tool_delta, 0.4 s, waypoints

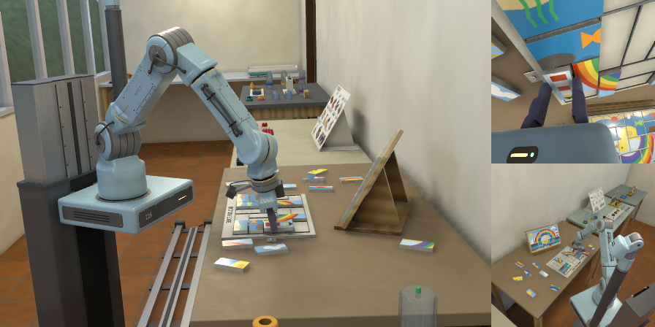R 47 493 1359, 17 98 12, 1 -12 99, 34. Base. Camera 532, -1 25 97, 100 4 0

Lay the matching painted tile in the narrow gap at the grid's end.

R501500506500500500490 B500500500
